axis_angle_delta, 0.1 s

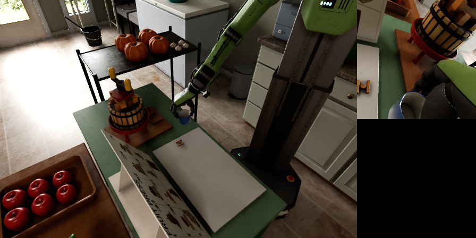R 347 -402 106, -7 6 -100, 56 -82 -9, 50, tips 15 11 124, 24 77 125, 6 76 125, -10 42 56. Base. Camera 973 2 771, -60 -42 -68, -56 83 -2

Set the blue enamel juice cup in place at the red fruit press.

position: -0.5 -3.4 0.1; rotation: -0.16 0.06 -0.99 9.6; gripper: 3.6; thumb: 0.1 2.0 -0.2; index: -0.1 -1.0 -0.1; middle: 0.0 -0.9 -0.2; ring: 0.0 0.0 0.1
